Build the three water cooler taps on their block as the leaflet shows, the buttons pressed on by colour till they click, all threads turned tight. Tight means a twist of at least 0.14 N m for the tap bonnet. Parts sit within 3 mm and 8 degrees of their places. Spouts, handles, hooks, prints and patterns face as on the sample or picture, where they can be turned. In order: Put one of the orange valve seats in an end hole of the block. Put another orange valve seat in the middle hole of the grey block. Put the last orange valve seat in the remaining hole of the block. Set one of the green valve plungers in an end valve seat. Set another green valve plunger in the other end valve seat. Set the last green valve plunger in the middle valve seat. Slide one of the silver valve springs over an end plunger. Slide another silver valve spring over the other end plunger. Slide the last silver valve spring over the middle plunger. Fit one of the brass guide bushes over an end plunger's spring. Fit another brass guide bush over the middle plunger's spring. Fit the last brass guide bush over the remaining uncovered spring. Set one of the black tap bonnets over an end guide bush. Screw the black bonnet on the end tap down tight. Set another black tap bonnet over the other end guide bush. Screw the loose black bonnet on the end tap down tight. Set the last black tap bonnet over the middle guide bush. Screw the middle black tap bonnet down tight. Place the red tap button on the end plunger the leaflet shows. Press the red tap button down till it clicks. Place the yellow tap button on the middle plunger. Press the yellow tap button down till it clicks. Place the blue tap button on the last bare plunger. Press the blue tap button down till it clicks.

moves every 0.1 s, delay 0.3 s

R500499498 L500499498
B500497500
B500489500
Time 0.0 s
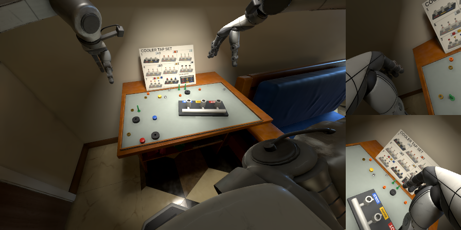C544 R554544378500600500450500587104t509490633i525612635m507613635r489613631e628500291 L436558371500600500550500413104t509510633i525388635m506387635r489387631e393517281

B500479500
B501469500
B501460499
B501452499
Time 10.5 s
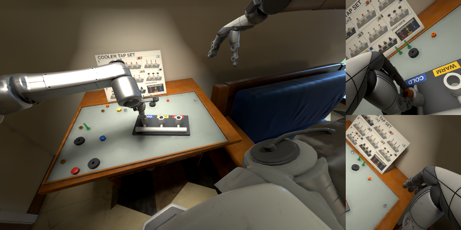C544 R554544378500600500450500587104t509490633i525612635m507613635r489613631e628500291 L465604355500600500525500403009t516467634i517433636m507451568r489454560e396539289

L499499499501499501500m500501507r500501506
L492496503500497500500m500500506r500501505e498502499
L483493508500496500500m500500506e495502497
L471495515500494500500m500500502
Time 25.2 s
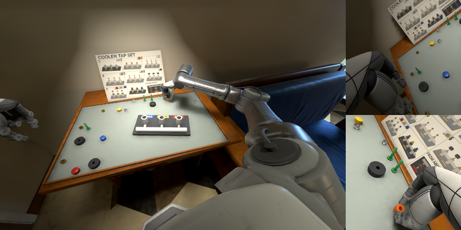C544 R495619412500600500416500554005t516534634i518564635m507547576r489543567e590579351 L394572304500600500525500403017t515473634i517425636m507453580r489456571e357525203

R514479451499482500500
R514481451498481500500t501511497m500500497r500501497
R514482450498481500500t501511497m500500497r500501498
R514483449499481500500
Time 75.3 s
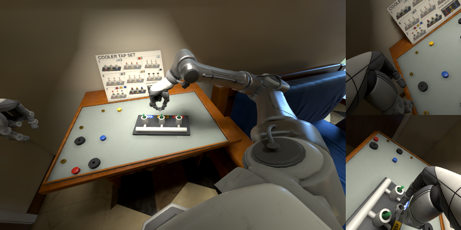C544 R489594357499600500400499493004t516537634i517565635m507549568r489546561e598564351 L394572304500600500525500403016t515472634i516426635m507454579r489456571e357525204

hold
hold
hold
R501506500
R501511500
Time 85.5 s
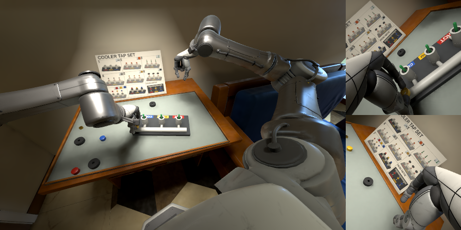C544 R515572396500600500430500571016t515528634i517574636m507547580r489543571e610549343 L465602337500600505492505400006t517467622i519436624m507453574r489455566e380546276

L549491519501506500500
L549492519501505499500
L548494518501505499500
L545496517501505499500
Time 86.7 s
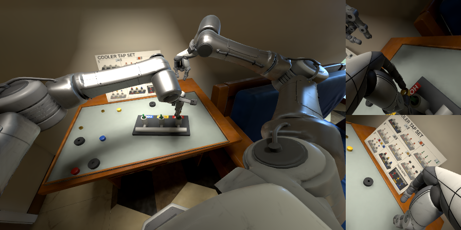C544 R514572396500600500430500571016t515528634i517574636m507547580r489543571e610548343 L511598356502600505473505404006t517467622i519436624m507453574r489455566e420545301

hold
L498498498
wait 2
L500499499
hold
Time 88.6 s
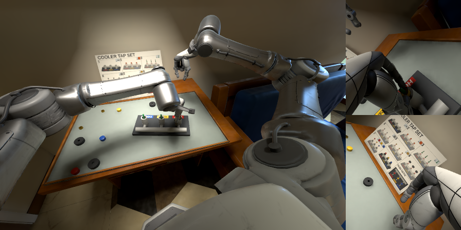C544 R514572396500600500430500571016t515528634i517574636m507547580r489543571e610548343 L511608356502600505474506404007t517468622i519435625m507453574r489455566e420550301

Li499493499m500500503r500501503
Lt500503500m500500505r500501504
Lt500499500r500501504
Lt500499500m500500503
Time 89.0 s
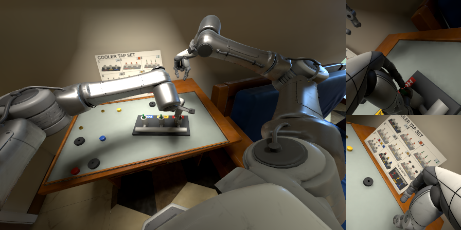C544 R514572396500600500430500571016t515528634i517574636m507547580r489543571e610548343 L511608356502600505474506404012t516471622i518431625m507453574r489455566e420550301

L499494499500499500500
L499483499500498500500r500500501
L490477501500496500500
L474476505500495500500
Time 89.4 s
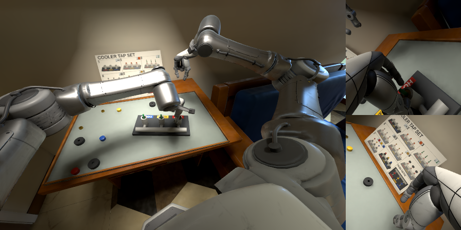C544 R514572396500600500430500571016t515528634i517574636m507547580r489543571e610548343 L511607356502600505474506404015t516472622i518427624m507453579r489457571e420550301

L460481509500495500500
L451490511500495500500e469501488
L449497512500494500500
L449500512500494501500
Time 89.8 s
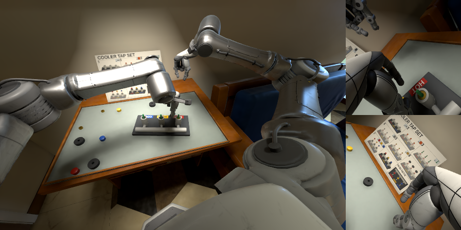C544 R514572396500600500430500571016t515528634i517574636m507547580r489543571e609548343 L503598358501600505480506402015t516471622i518427624m507453579r489457571e417545300

L450502511500495501500
L450503511500495500500
L449504511500494500500
L449505512500494500500
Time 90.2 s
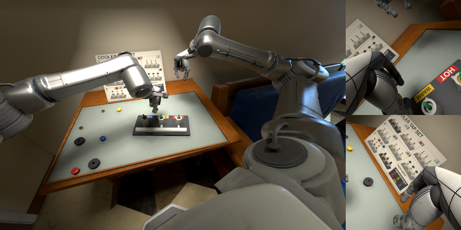C544 R514573396500600500430500571016t515528634i517574636m507547580r489543571e610548343 L481597363501600505488505401015t516471622i518427624m507453579r489457571e403545294

L450507512500494500500
L450508511500494500500
L450507511500495501500
L450508511501495501500
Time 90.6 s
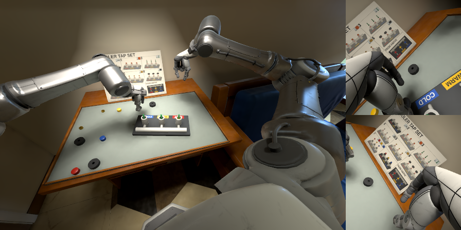C544 R514573396500600500430500571016t515528634i517574636m507547580r489543571e610548343 L459600369501600505496505400015t516471622i518427624m507453579r489457571e391547286

L450509511501494500500e486513487
L451510511500494500500
L451511512500494500500
L451512512501494500500
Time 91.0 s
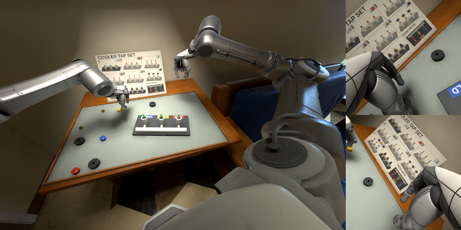C544 R514573396500600500430500571016t515528634i517574636m507547580r489543571e610548343 L437604374500600505504505400015t516471622i518427624m507453580r489457571e383549279

L451513511501494500500
L452514510501494500500
L454516510501495501500
L457518509500495501500
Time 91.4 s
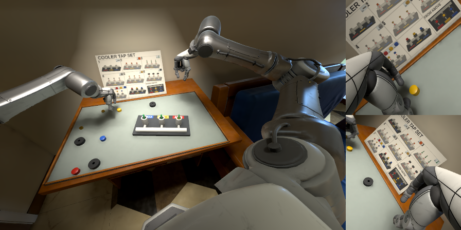C544 R515573396500600500430500571016t515528634i517574636m507547580r489543571e610548343 L415610379500600505514505401015t516471622i518427624m507453580r489457571e379554275

L467519507500495500500
L481519504501495500500
L492513501
L498505499501499501500
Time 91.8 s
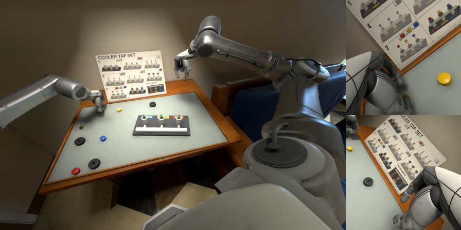C544 R515573396500600500430500571016t515528634i517574636m507547580r489543571e611548343 L396617384499600504521504402015t516471622i518427624m507453580r489457571e378559273

hold
hold
hold
hold
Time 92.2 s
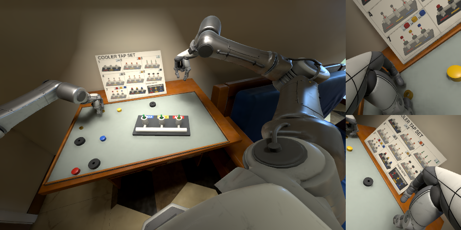C544 R515573396500600500430500571016t515528634i517574636m507547580r489543571e611548343 L393622385499600505525505403015t516471622i518427624m507453580r489457571e379562273

hold
L501498499
hold
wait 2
L500505498
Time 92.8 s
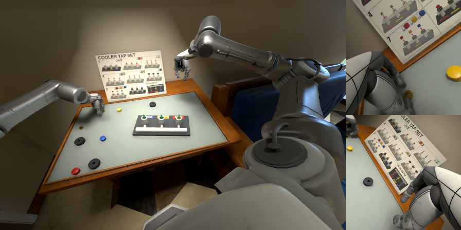C544 R515573396500600500430500571016t515528634i517574636m507547580r489543571e611548343 L393622385498600505525505403015t516471622i518427624m507453580r489457571e379562274

L499510498
L499510498
L500507498
hold
L500501499
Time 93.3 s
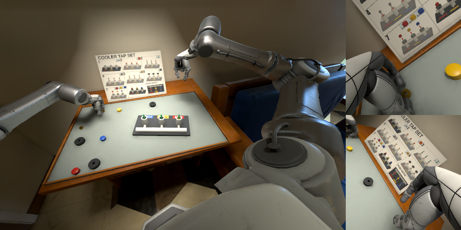C544 R515573396500600500430500571016t515528634i517574636m507547580r489543571e611548343 L393625385498600505525505403015t516471622i518427624m507453580r489457571e379563274

Lt500499501i500502500
Lt500496500i500505500
hold
Lt501495500i501505500
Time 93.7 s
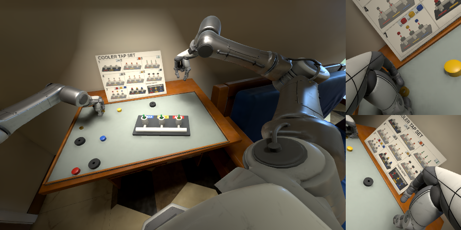C544 R515573396500600500430500571016t515528634i517574636m507547580r489543571e610548343 L392626385498600505525505403015t516471622i518427624m507453580r489457571e379564274

L500501499i501505500
Lt501496501i501505500
Lt501496501i501505500
Lt501496500i501506500
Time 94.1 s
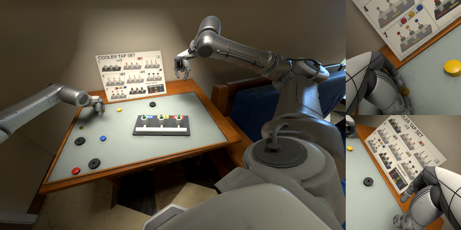C544 R515573396500600500430500571016t515528634i517574636m507547580r489543571e610548343 L392626385498600505525505403010t517469622i518431624m507453579r489457571e379564274

Lt500498499i500502498
Lt500498499i500503498m500500498r500500497
Lm500500497
Lt500497500i500504499m500500497r500500497
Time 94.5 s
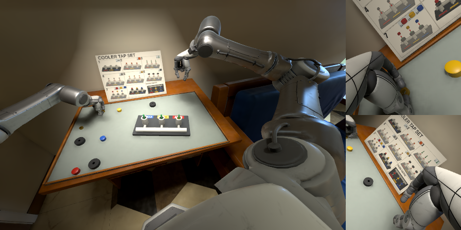C544 R515573396500600500430500571016t515528634i517574636m507547580r489543571e610548343 L392626385498600505525506403006t517466623i519434625m507453579r489457571e379564274

L500499498m500500497r500499497
L500498499
L500498499
hold
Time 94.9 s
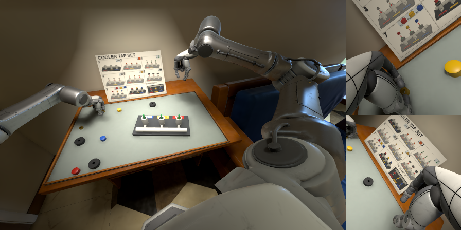C544 R515573396500600500430500571016t515528634i517574636m507547580r489543571e610548343 L392626385498600505525506403006t517466622i518434624m507453577r489457568e379564274

L500498498
hold
hold
L503490498
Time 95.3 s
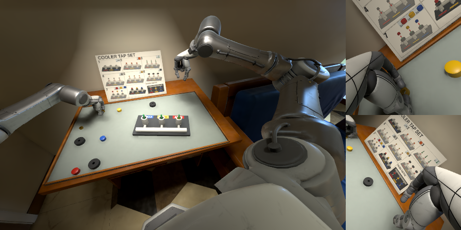C544 R515573396500600500430500571016t515528634i517574636m507547580r489543571e610548343 L393626385498600505525505403006t517466622i518435624m507453575r489456566e379564274

L509480496500501500500
L522475492500502500500
L534476487500502500500
L542478485500502500500
